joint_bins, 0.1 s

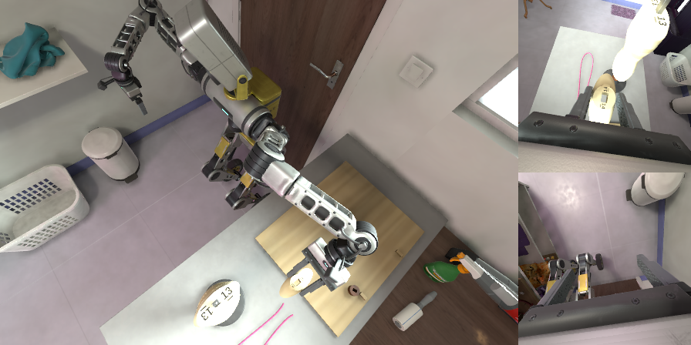R joints -10 112 19 124 -68 84 -142, 327 -332 962, 0 0 -100, 0 -100 0, 110. L joints 137 20 84 81 87 100 -106, 332 613 1128, 70 -8 -71, -11 -99 0, 43. Torso joints 326. Base. Camera 477 542 1827, -35 -30 -89, -75 66 8

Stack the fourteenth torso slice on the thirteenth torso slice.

128 128 128 128 128 128 128 255 129 117 125 125 128 128 145 90 128 128 128 128
